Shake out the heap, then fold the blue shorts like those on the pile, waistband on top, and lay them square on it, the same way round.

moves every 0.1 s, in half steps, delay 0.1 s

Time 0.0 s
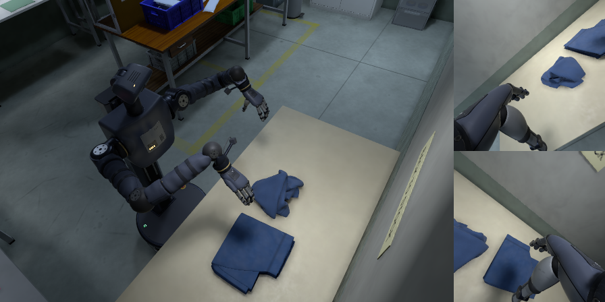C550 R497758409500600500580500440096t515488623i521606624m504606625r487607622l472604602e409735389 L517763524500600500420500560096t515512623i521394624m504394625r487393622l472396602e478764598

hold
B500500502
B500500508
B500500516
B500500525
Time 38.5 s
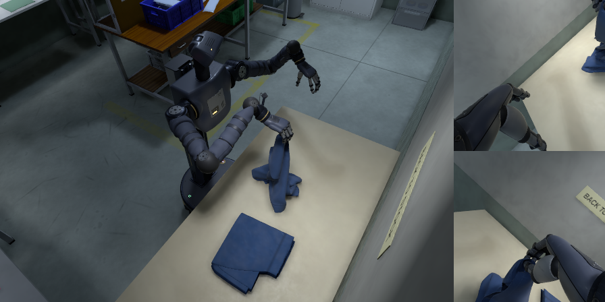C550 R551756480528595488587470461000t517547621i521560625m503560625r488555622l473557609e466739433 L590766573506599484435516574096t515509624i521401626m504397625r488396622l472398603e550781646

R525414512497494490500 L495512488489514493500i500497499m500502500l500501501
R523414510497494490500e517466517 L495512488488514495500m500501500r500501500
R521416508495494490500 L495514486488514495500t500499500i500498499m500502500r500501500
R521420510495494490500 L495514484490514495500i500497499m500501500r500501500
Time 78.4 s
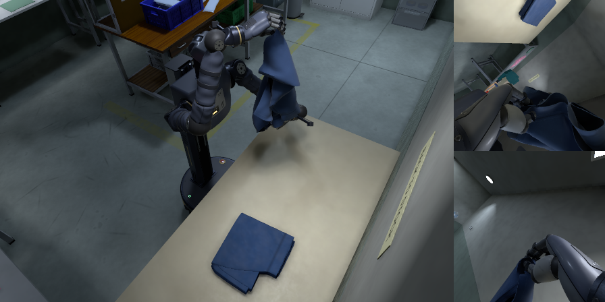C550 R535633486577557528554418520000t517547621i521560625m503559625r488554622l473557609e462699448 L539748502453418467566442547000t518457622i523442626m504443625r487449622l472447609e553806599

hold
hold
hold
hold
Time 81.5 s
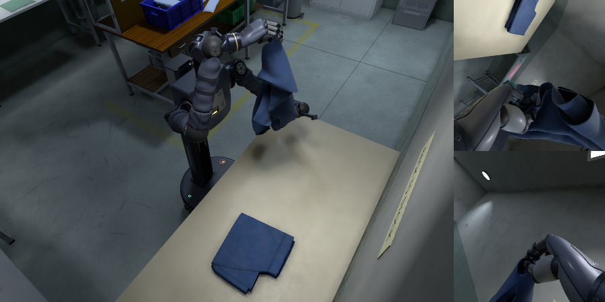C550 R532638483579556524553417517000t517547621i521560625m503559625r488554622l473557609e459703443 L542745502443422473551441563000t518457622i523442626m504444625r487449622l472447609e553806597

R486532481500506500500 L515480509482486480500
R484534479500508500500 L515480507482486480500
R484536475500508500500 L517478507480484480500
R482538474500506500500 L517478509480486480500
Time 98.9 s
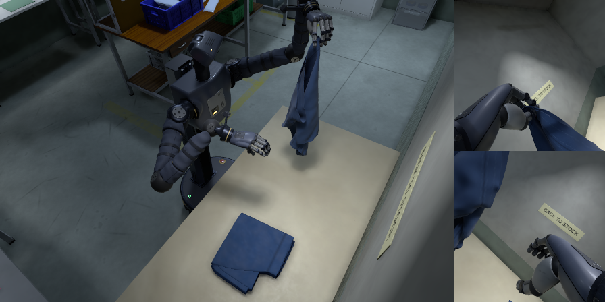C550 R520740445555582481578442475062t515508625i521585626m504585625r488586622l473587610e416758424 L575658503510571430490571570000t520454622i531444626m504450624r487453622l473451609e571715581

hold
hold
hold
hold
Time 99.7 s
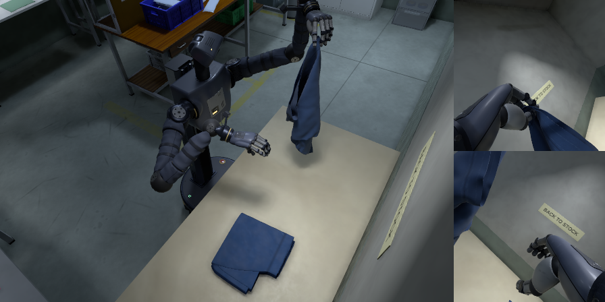C550 R520740445555582481578442475062t515508625i521585626m504585625r488586622l473587610e416758424 L575658504510571430490571570000t520454622i531444626m504450624r487453622l473451609e571715581

hold
hold
hold
hold
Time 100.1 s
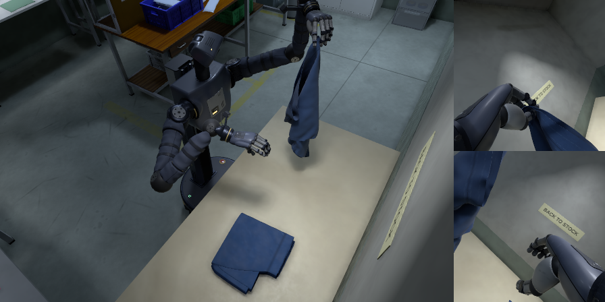C550 R520740445555582481578442475062t515508625i521585626m504585625r488586622l473587610e416758424 L575658503510571430490571570000t520454622i531444626m504450624r487453622l473451609e571715581

hold
hold
hold
hold
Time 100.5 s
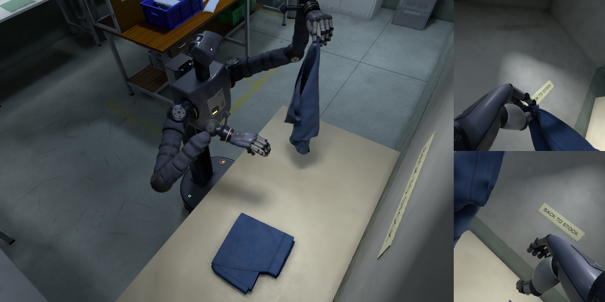C550 R520740445555582481578442475062t515508625i521585626m504585625r488586622l473587610e416758424 L575658504510571430490571570000t520454622i531444626m504450624r487453622l473451609e571715581

hold
hold
hold
hold
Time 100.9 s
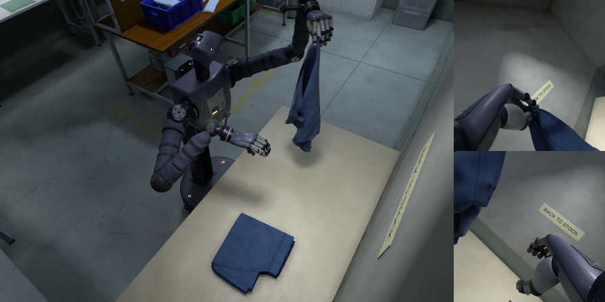C550 R520740445555582481578442475062t515508625i521585626m504585625r488586622l473587610e416758424 L576658504510571430490571570000t520454622i531444626m504450624r487453622l473451609e571715581

hold
hold
hold
hold
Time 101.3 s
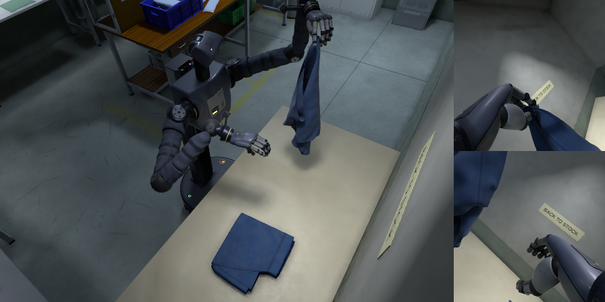C550 R520740445555582481578442475062t515508625i521585626m504585625r488586622l473587610e416758424 L575658504510571430490571570000t520454622i531444626m504450624r487453622l473451609e571715581

hold
hold
hold
hold
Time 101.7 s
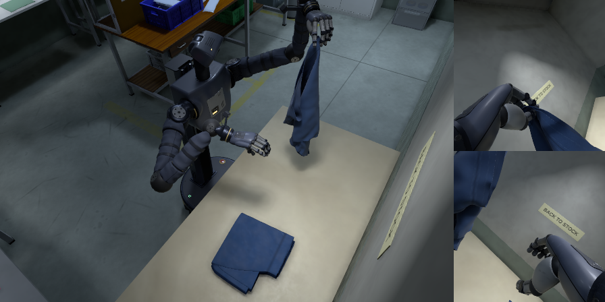C550 R520740445555582481578442475062t515508625i521585626m504585625r488586622l473587610e416758424 L575658503510571430490571570000t520454622i531444626m504450624r487453622l473451609e571715581

hold
hold
hold
hold
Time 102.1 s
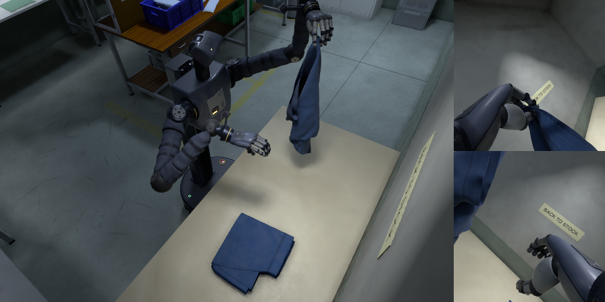C550 R520740445555582481578442475062t515508625i521585626m504585625r488586622l473587610e416758424 L575658504510571430490571570000t520454622i531444626m504450624r487453622l473451609e571715581

hold
hold
hold
hold
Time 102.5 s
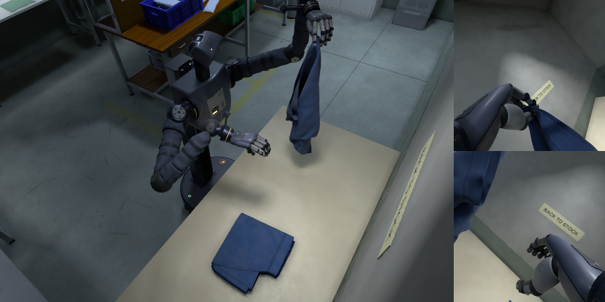C550 R520740445555582481578442475062t515508625i521585626m504585625r488586622l473587610e416758424 L575658504510571430490571570000t520454622i531444626m504450624r487453622l473451609e571715581

hold
hold
hold
hold
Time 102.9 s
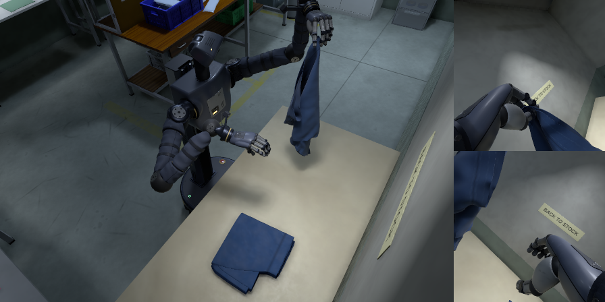C550 R520740445555582481578442475062t515508625i521585626m504585625r488586622l473587610e416758424 L575658504510571430490571570000t520454622i531444626m504450624r487453622l473451609e571715581

hold
hold
hold
hold
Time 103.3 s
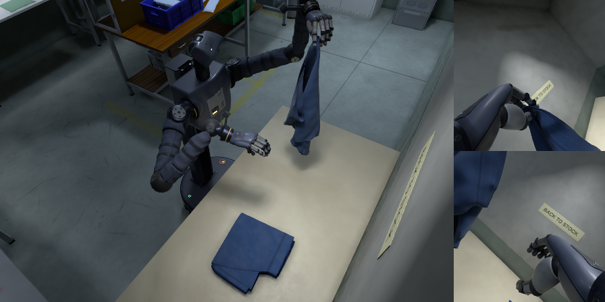C550 R520740445555582481578442475062t515508625i521585626m504585625r488586622l473587610e416758424 L575658503510571430490571570000t520454622i531444626m504450624r487453622l473451609e571715581

hold
hold
hold
hold
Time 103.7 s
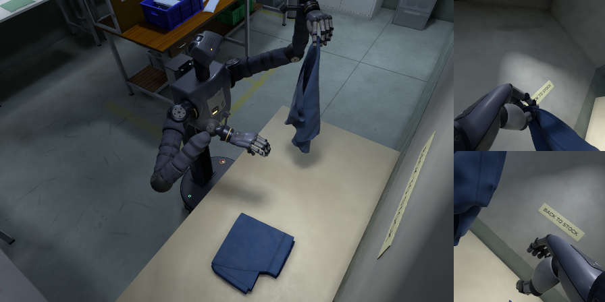C550 R520740445555582481578442475062t515508625i521585626m504585625r488586622l473587610e416758424 L575658504510571430490571570000t520454622i531444626m504450624r487453622l473451609e571715581

hold
hold
hold
hold
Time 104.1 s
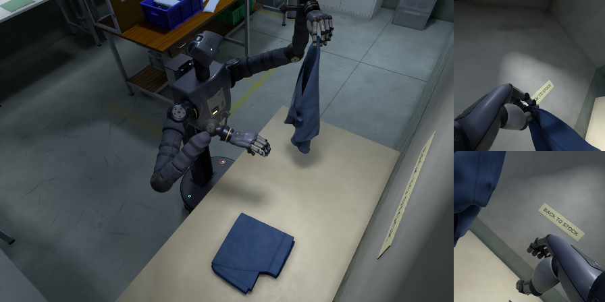C550 R520740445555582481578442475062t515508625i521585626m504585625r488586622l473587610e416758424 L575658504510571430490571570000t520454622i531444626m504450624r487453622l473451609e571715581

hold
hold
hold
hold
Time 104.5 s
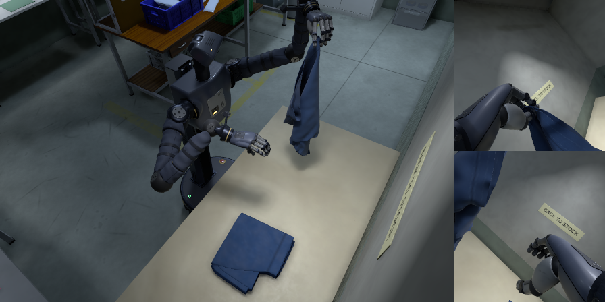C550 R520740445555582481578442475062t515508625i521585626m504585625r488586622l473587610e416758424 L575658504510571430490571570000t520454622i531444626m504450624r487453622l473451609e571715581

hold
hold
hold
hold
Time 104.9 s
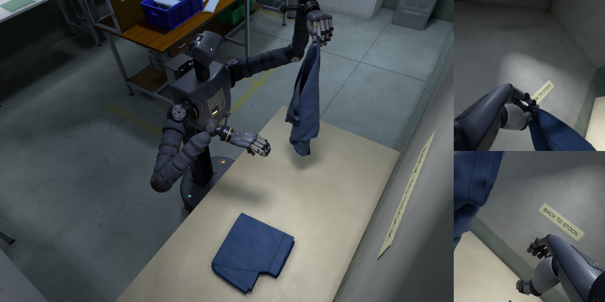C550 R520740445555582481578442475062t515508625i521585626m504585625r488586622l473587610e416758424 L575658503510571430490571570000t520454622i531444626m504450624r487453622l473451609e571715581

hold
hold
hold
hold
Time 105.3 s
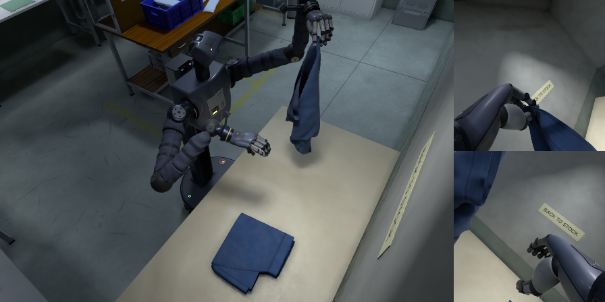C550 R520740445555582481578442475062t515508625i521585626m504585625r488586622l473587610e416758424 L575658504510571430490571570000t520454622i531444626m504450624r487453622l473451609e571715581

hold
hold
hold
hold
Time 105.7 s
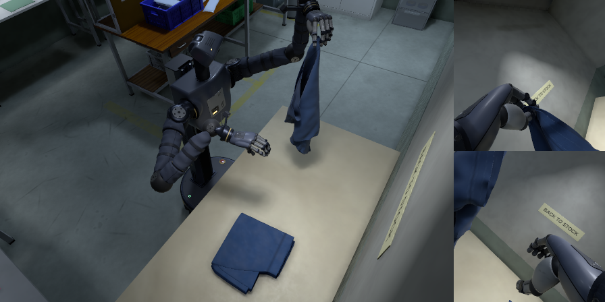C550 R520740445555582481578442475062t515508625i521585626m504585625r488586622l473587610e416758424 L575658504510571430490571570000t520454622i531444626m504450624r487453622l473451609e571715581

hold
hold
hold
hold
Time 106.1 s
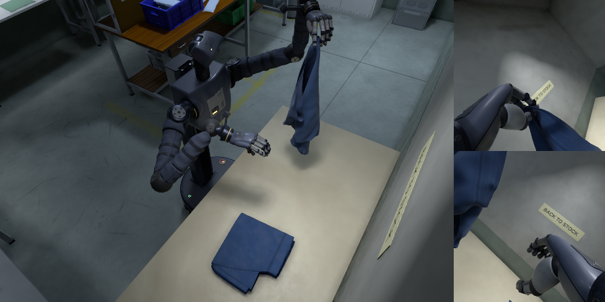C550 R520740445555582481578442475062t515508625i521585626m504585625r488586622l473587610e416758424 L575658504510571430490571570000t520454622i531444626m504450624r487453622l473451609e571715581

hold
hold
hold
hold
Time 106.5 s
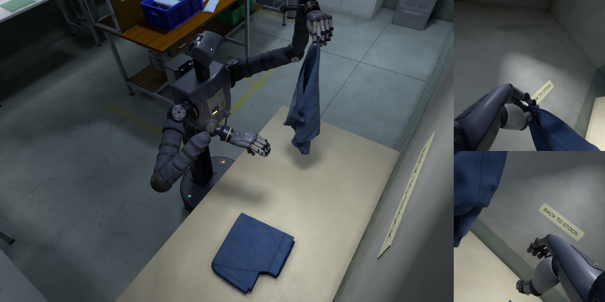C550 R520740445555582481578442475062t515508625i521585626m504585625r488586622l473587610e416758424 L575658504510571430490571570000t520454622i531444626m504450624r487453622l473451609e571715581

hold
hold
hold
hold
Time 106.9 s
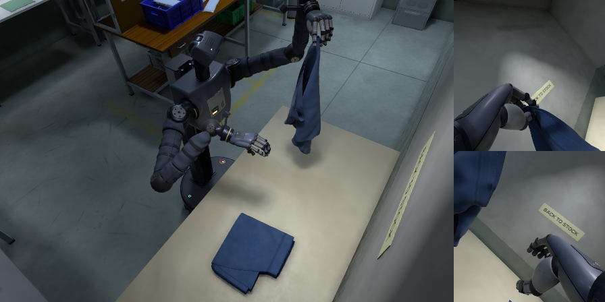C550 R520740445555582481578442475062t515508625i521585626m504585625r488586622l473587610e416758424 L575658504510571430490571570000t520454622i531444626m504450624r487453622l473451609e571715581

hold
hold
hold
hold
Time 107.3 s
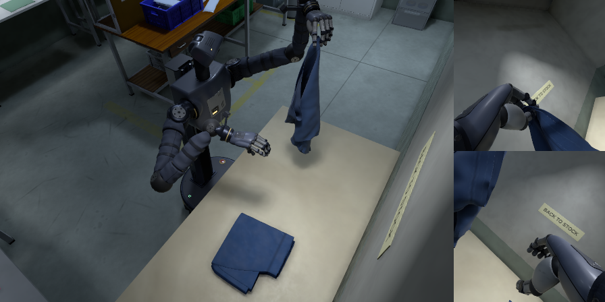C550 R520740445555582481578442475062t515508625i521585626m504585625r488586622l473587610e416758424 L575658504510571430490571570000t520454622i531444626m504450624r487453622l473451609e571715581

hold
hold
hold
hold
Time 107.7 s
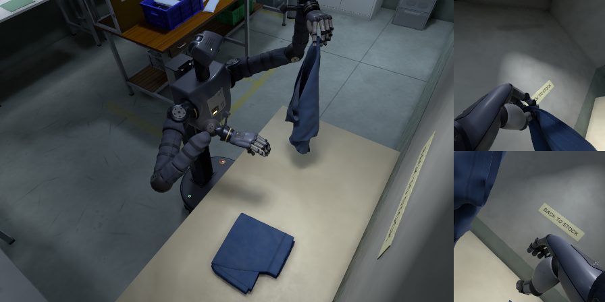C550 R520740445555582481578442475062t515508625i521585626m504585625r488586622l473587610e416758424 L575658504510571430490571570000t520454622i531444626m504450624r487453622l473451609e571715581

hold
hold
hold
hold
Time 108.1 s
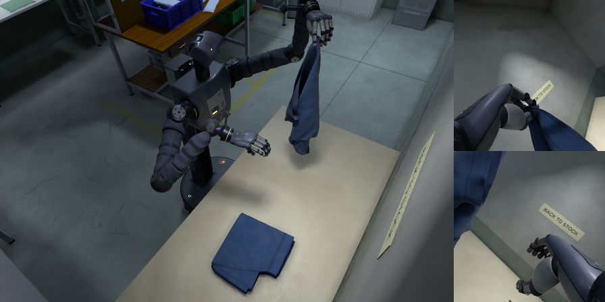C550 R520740445555582481578442475062t515508625i521585626m504585625r488586622l473587610e416758424 L575658504510571430490571570000t520454622i531444626m504450624r487453622l473451609e571715581

hold
hold
hold
hold
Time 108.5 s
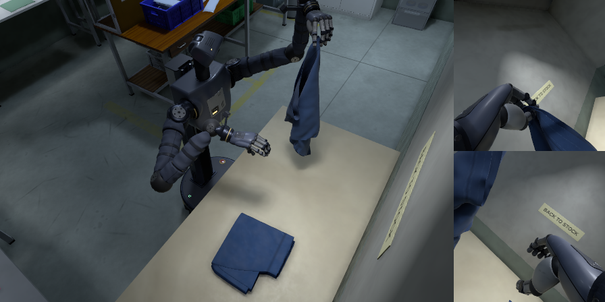C550 R520740445555582481578442475062t515508625i521585626m504585625r488586622l473587610e416758424 L575658504510571430490571570000t520454622i531444626m504450624r487453622l473451609e571715581

hold
hold
hold
hold
